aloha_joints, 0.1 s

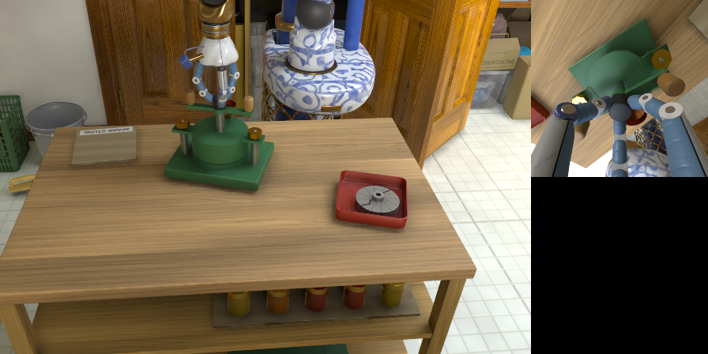R joints 24 29 -16 83 9 69 127, 478 -285 187, 0 1 -100, -98 -21 -1, 23, tips 0 -19 147, 18 10 146, -17 10 147. Torso joints 525. Base. Camera 1571 -287 761, -80 8 -59, 9 100 2
[0.415, 0.508, -0.272, 1.452, 0.151, 1.204, 2.223, 0.16, 0.000, -0.019, 0.147, 0.018, 0.010, 0.146, -0.017, 0.010, 0.147, 0.525, 0.000, 0.000, 0.000]

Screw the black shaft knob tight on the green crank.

[0.373, 0.512, -0.326, 1.453, 0.171, 1.208, 2.446, 0.17, 0.000, -0.020, 0.147, 0.018, 0.011, 0.146, -0.018, 0.010, 0.147, 0.525, 0.000, 0.000, 0.000]
